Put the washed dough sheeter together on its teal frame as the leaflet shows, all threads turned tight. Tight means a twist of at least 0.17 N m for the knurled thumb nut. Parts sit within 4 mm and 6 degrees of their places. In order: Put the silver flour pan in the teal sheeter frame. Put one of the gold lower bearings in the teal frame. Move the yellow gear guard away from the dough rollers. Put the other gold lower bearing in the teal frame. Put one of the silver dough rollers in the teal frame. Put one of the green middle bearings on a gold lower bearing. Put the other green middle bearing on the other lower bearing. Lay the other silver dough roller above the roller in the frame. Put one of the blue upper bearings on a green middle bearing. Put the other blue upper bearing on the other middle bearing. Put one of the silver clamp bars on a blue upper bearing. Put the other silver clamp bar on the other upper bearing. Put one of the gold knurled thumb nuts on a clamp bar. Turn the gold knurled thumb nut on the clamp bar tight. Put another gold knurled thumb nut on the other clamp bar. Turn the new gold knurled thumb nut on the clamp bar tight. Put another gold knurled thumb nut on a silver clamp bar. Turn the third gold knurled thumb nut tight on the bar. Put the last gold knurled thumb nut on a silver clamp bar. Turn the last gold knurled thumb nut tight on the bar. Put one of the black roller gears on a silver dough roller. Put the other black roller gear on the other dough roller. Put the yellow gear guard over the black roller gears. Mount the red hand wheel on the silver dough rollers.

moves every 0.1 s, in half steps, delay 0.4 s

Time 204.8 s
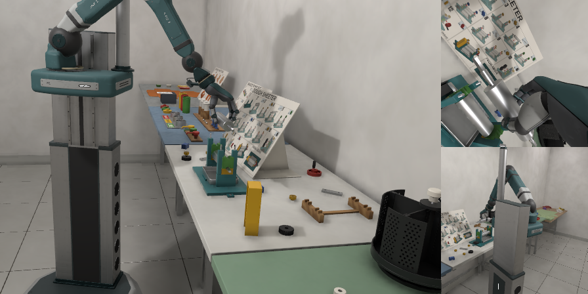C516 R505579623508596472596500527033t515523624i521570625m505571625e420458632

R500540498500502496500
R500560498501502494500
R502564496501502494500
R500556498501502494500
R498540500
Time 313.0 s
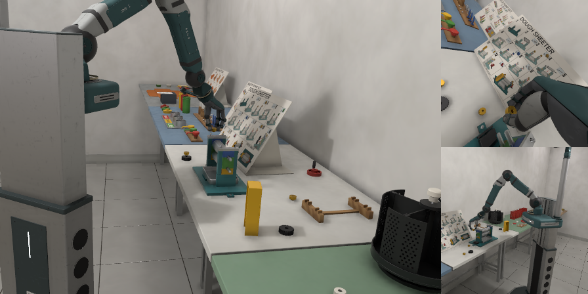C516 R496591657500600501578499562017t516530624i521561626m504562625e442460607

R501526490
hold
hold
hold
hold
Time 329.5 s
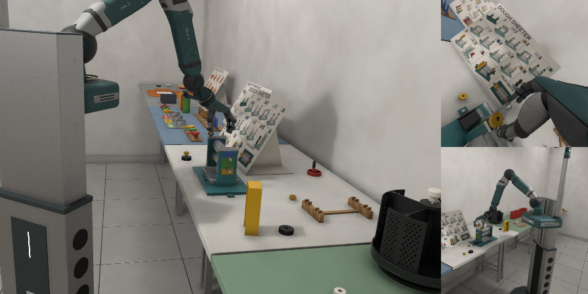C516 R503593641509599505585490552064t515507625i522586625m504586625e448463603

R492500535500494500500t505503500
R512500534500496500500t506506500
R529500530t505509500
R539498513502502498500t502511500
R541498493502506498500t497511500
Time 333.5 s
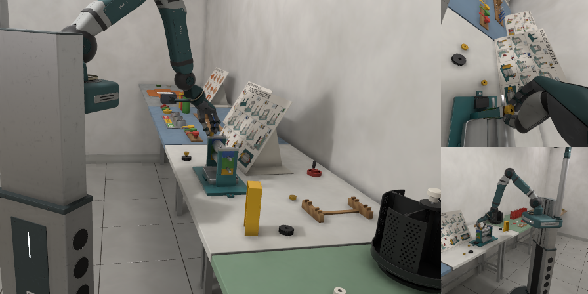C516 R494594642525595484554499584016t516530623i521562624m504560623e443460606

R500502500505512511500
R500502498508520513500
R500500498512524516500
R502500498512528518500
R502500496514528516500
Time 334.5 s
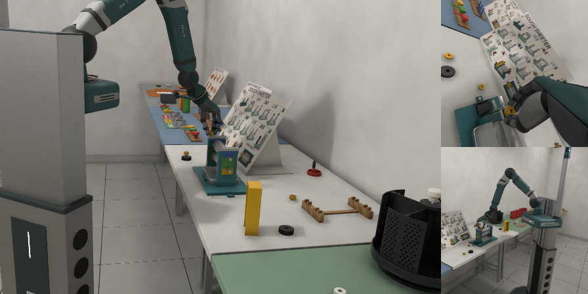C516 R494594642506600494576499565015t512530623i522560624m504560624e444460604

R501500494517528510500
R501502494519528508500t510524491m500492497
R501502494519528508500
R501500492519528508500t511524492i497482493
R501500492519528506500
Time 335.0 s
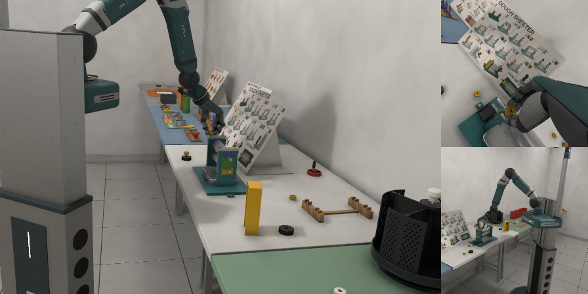C516 R494594642496599509590500543015t511531623i523560625m504561624e445460603

R501500494514518504500t512524491i498481492
hold
hold
hold
R500500500t509518494i499485494m500495498
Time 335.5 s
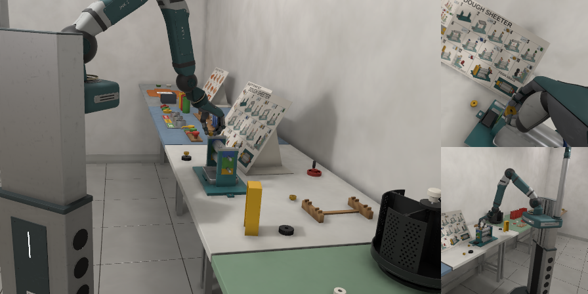C516 R494594641494596527598500521015t512531623i520562625m504560624e446461603

Rt503506498i499495498m500498499
Rt500499500i500501500m500501500
Rt500497500i500503500m500503500
Rt501495500i500505500m500505500
Rt502493501i500508500m500509501
Rt502495501
Ri500503500
R500500500498498500500t501500500m500502501
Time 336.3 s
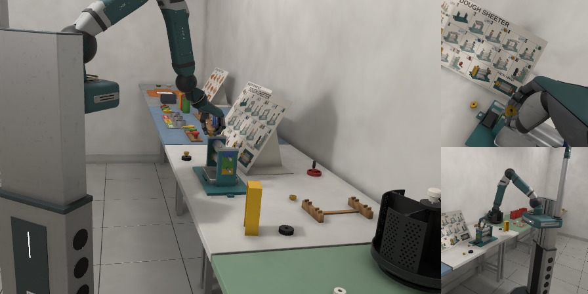C516 R494594641494596527598500520022t512527623i522565625m504563624e446461603

R500500502492488497500t501500500
R500500504485478494500
R500498504481474494500
R500498504481472494500
R500500504481472492500
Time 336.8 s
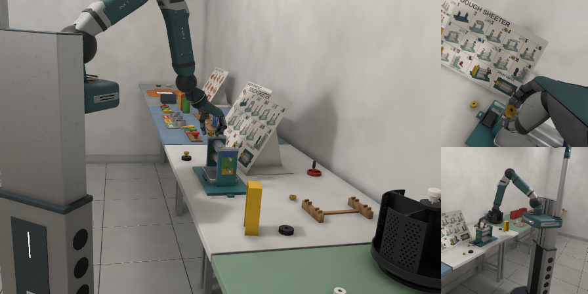C516 R494594641494597524597500524033t514523624i522571625m504571625e446461603

R498500504483474492500
R498500504483474492500
R498500504485474490500
R498500504485474490500
R498500504485474488500
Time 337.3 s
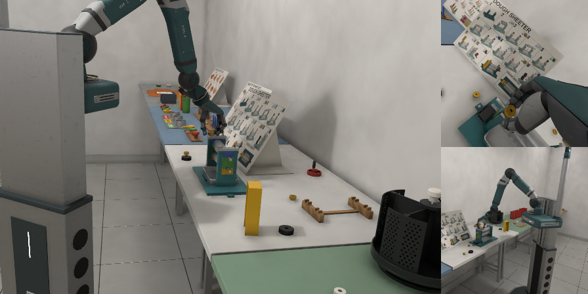C516 R494594641497600506588500548033t515522624i522571625m504571625e445460603

R498500504486472486500
R496500502486472486500t500505500i500495500m500495500
R496500502486474486500
R496500502488476486500t500505500i500495500m500495500
R498500502493484491500t500504500i500495500m500495500
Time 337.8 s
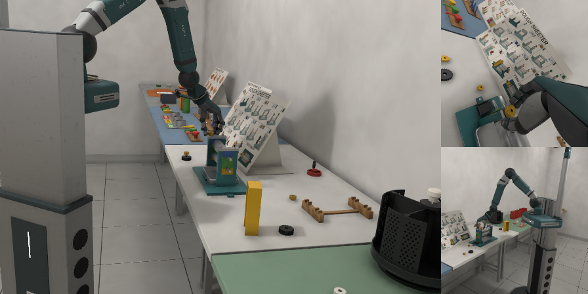C516 R494594642509599492573500569033t515522624i522571625m504571625e444460605

Rt500504500i500495500m500495500
R500500500502504502500t500499500i500495500m500495500
R502500498505512507500i499500500m500495500
R502500498510522513500t500502500i499498500m500499500
R502500496514528516500t501514497i499492497m501497498
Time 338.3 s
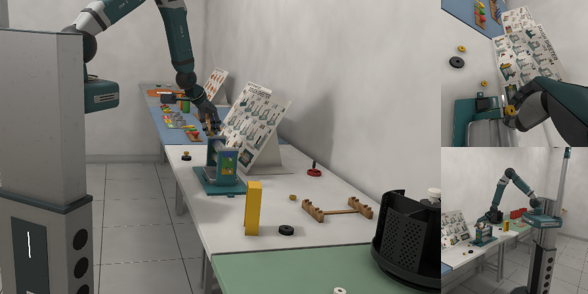C516 R494594642520597485559500580020t515528624i522564626m504563625e443460605

R502500496514530514500t503523493i499485495m501493497
R502500496514530514500t504529489i499481492m501489495
R504500497517530512500t504527490
R505500495517530512500t504527490i499481493m500488495
R503498494517530510500i499482493
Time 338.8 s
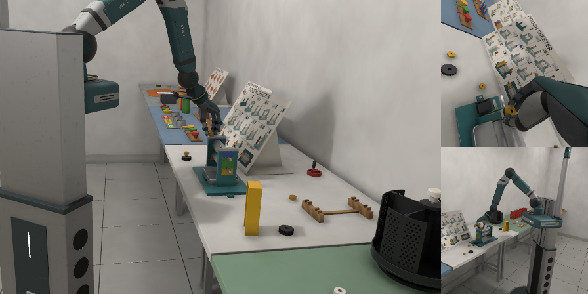C516 R494594642507600493574500567017t515530624i521562625m504562626e444460605

R503500494519530510500
R503500492519530508500t507527489
R503500492519530508500
R501500492521530507500t510527489
R501500490521528507500
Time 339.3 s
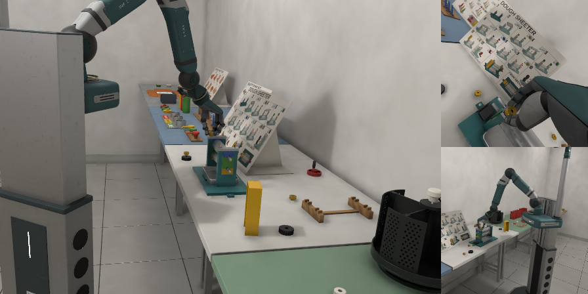C516 R494594642496600509590500544015t511531624i521560625m503561625e445460604

R503500492514518504500
Rt512527490
hold
hold
Rt507514496i499491497m501494498
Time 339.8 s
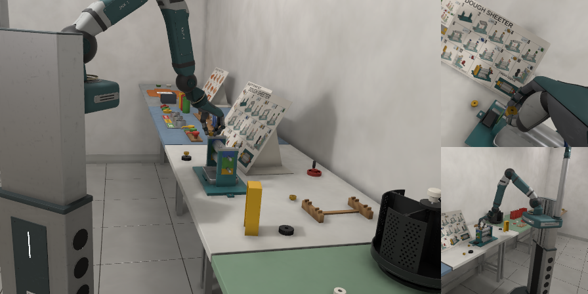C516 R494594642494596527598500522014t510531623i522560625m503561625e446461603

R501502494t499500500i500500501m500499500
Rt500498500i500502500m500502500
R500500496t500496500i499504500m500504500
Rt502491500i500510499m500509500
R500494498t504490500i499512499m500511500
R500474500t504494500i499508499m500507500
R502452502i499502500
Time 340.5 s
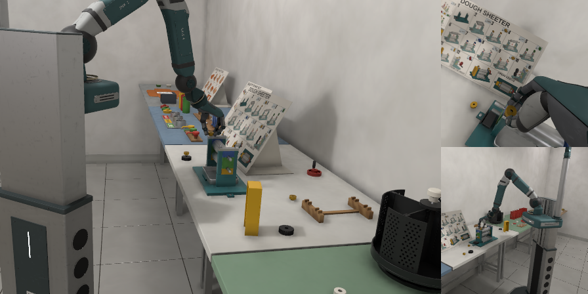C516 R494594641494596527598500521020t510528624i522564626m504563625e446461603

R502436514496494500500t502501500
R504440531492484497500
R508488549489476495500t501501501
R511542562485470494500
R510574570485468494500
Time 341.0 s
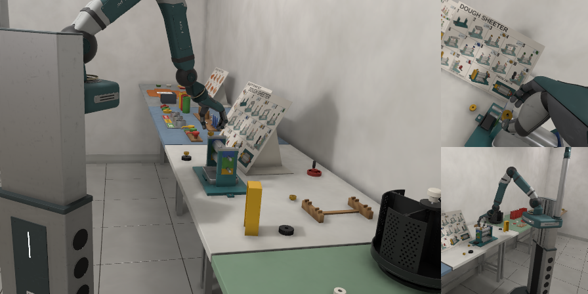C516 R495585642494596526597500522038t514520624i521573625m504573625e441455600

R505582571485468492500
R502584569487466490500
R500586568487468490500
R501586561489472493500
R500582550491478493500
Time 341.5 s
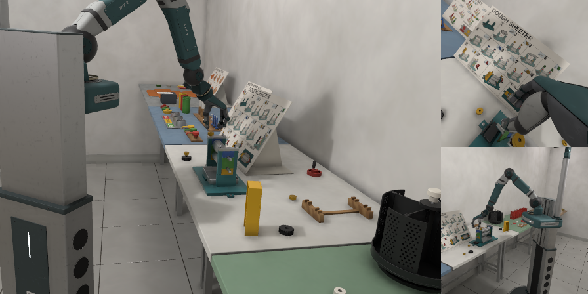C516 R497595658494599511588500548037t515521625i521573625m504573625e445465610

R496568532495486495500
R496550516498492498500
R499526506
R500508502
hold
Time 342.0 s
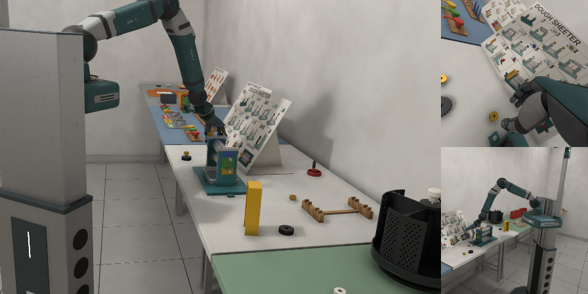C516 R497617671499600500574501567037t515521625i521573625m504573625e450486622

hold
hold
hold
R500520500
R500538500
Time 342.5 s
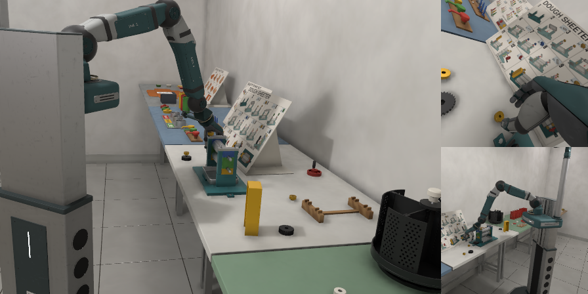C516 R497621672500600500573500568037t515521625i521573625m504573625e451489623

R500542502
R500538502t500502500
R500532500t501506499i500497500m501499500
R500526498t500501500i500499500m501500500
R500516498i500499500m500498500
R500508500
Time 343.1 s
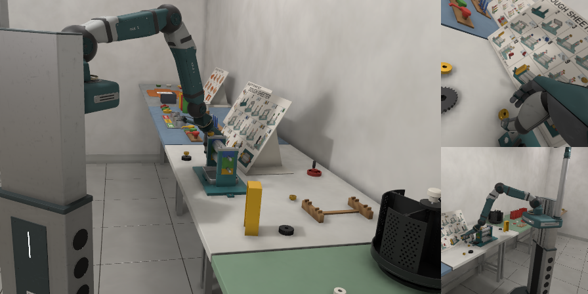C516 R497628672499600500573501568037t515521625i521573625m504573625e452496625

R500504500
hold
hold
Rt500506500i500495500m500495500
hold
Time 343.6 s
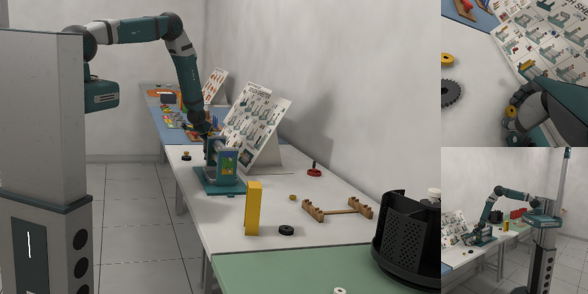C516 R497633672500600500573500568033t515523625i521571625m504571625e453500626

Rt500506500i500495500m500495500
Rt500505500i500495500m500495500
Rt500505500i500495500m500495500
Rt500500499i500499500m500495500
Rt500502499i500498499m500499500
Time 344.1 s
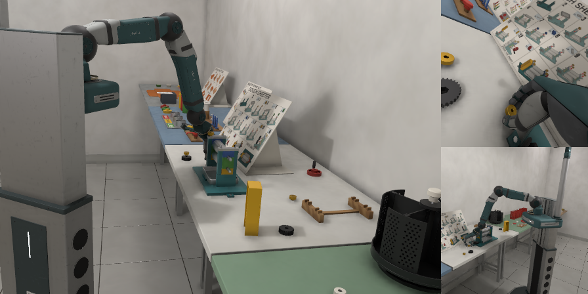C516 R497633672500600500573500568023t515528625i521566625m504566625e453500626

R500500500t500507498i500496499
Rt501512497i500493498m500499498
Rt501510498i499494499m500498499
hold
hold
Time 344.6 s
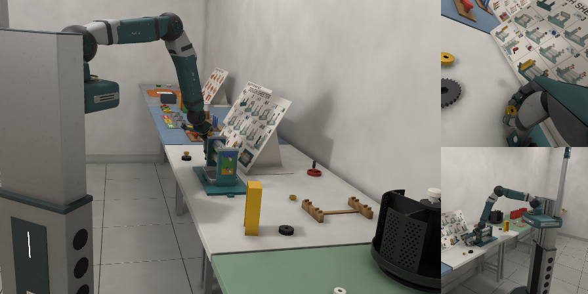C516 R497633672500600500573500568019t515529624i521564625m504563626e453500626

Ri500493498m501497499
hold
Rt501509498
R500496500
R500478500t501510497i499493498
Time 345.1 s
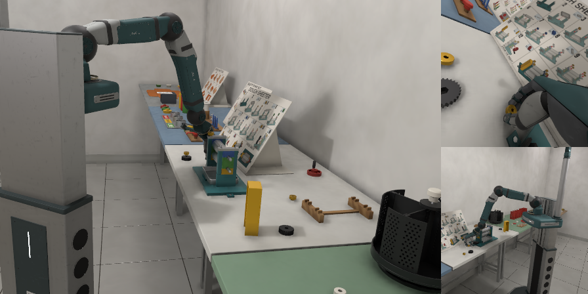C516 R497633672500600500573500568017t515531624i521564626m504563625e453500626

R500454500
R500432498
R500416496500500500500
R500404496t501511497i500492497m500496498
R503400494500502500500
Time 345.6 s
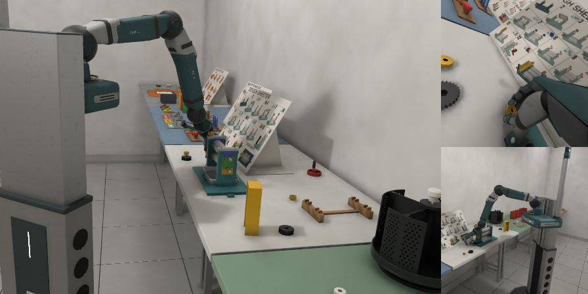C516 R497628672500600500573500568017t515531624i521564626m504563625e452495625

R505400489
R506402481500504500500m500497499
R512404471500506502500
R515412460498508502500
R519434440500510500500
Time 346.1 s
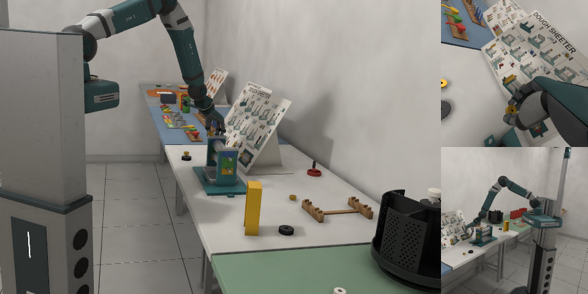C516 R498603671500600500574499567017t515531624i522563625m504562625e446474618

R524456422500514500500
R525480410500518502500
R524498402500520502500
R520506398500520500500
R516506397498518500500
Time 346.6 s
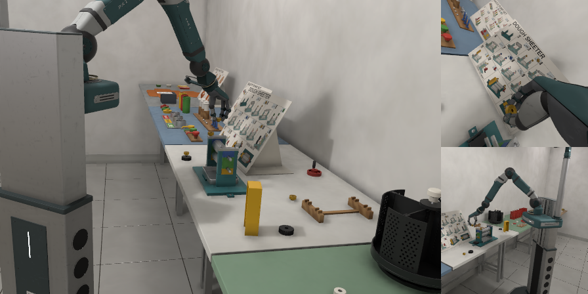C516 R502582657500600501580499560017t515531624i522563625m504562625e441458606

R511506395498520500500
R507506394500520500500
R501506395500520500500
R496508397500520500500
R494512403500520500500
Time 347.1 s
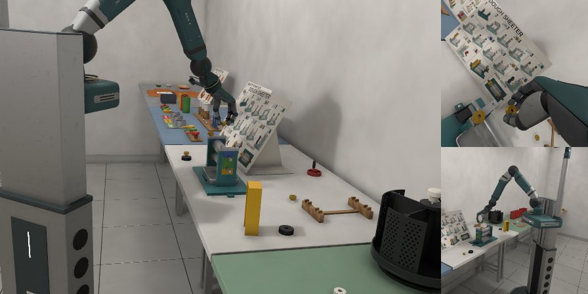C516 R506583630500600501590500544017t515531624i522563625m504562625e443454594

R490518414498518500500
R493526441498512500500
R496530465498506500500
R498520484
R501506494
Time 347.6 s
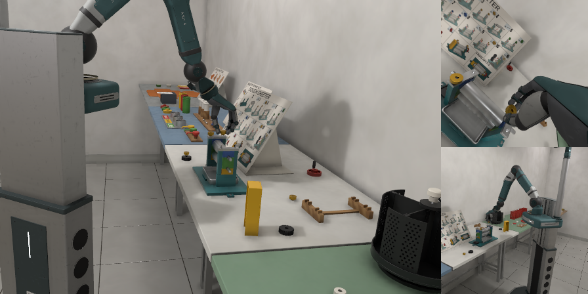C516 R504586605500600501596499527017t515531624i522563625m504562625e445452584

hold
Rt502512497
hold
hold
R500502500
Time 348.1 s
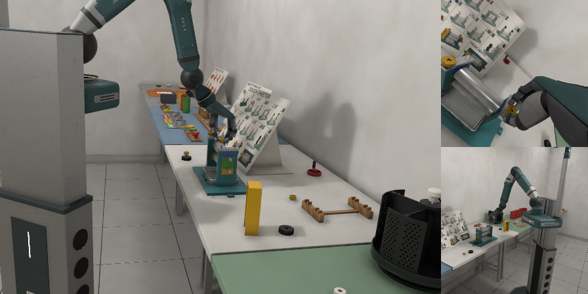C516 R504590600500600500597500524017t515531624i522563625m504562625e448455583

R500506502498496502500
R500510502496494502500
R500510500
R502508500
R500508500
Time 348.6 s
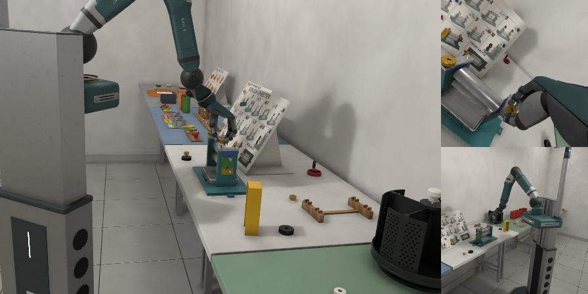C516 R504591600500600499597500525017t516531624i522563625m504562625e448455583

R500510500
R500508500
hold
hold
R500502498508510501500t501513496i499491497m500496498
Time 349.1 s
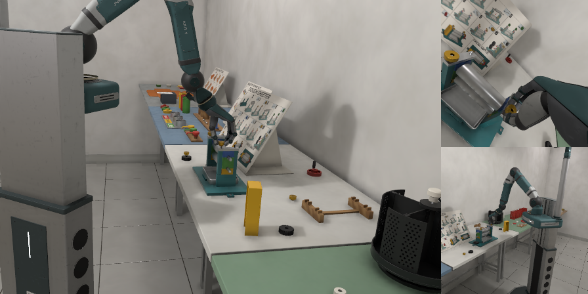C516 R504594600500600498596501527017t516531624i522564625m504562625e450457583

R500502498514522504500t501515495i499489497m500495498
R500502498518526504500
R500502496518526502500t502515495
R500502496516524502500
R500502496518524502500
